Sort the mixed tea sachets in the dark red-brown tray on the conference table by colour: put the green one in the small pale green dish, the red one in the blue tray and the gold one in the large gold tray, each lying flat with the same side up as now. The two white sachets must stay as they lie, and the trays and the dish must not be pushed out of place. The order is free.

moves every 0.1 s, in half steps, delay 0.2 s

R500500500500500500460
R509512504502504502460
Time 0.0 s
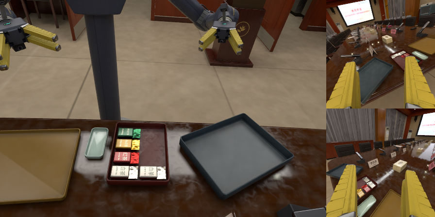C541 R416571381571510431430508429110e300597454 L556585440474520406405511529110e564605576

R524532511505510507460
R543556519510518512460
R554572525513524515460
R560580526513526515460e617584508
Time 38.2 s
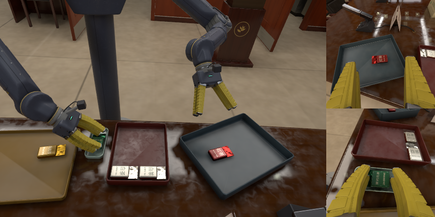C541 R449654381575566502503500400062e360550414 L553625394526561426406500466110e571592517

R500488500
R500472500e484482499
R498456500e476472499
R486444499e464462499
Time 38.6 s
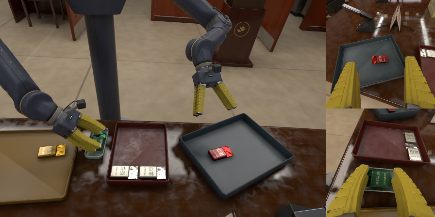C541 R449653381575566502503500400062e360549414 L553625394526561426406500466110e571592517

R472436499500500498540e449460502
R456438498501498496540e434466505
R442444497501498496540e427468510
R433446497501500496540e422470513
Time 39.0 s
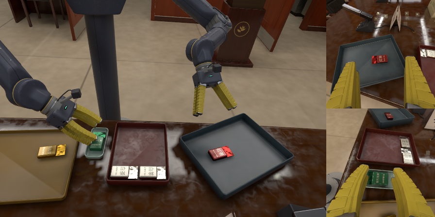C541 R446641381575566502503500400062e351541414 L553625394526561426406500466110e571592518

R433448497501500494531e421474517
R445458498e436482516
R460470498e453490513
R480482500502498498500e474496507
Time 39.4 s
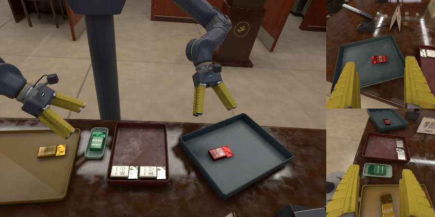C541 R432629380577564502503499400106e334534417 L553625395526561426406499466110e571592518

Re493500503
hold
hold
hold
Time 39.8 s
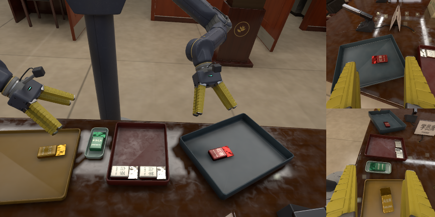C541 R427625380578563503503500400110e328533419 L553625394526561426406500466110e571592518

hold
hold
hold
hold
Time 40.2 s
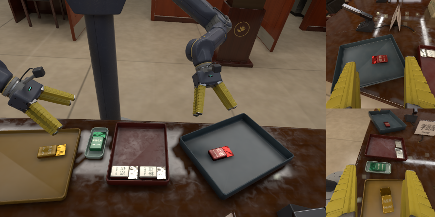C541 R427625380578563503503500400110e328533419 L553625394526561426406500466110e571592517

hold
hold
hold
hold
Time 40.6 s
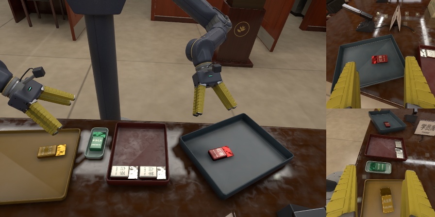C541 R427625380578563503503500400110e328533419 L553625394526561426406500466110e571592517

done
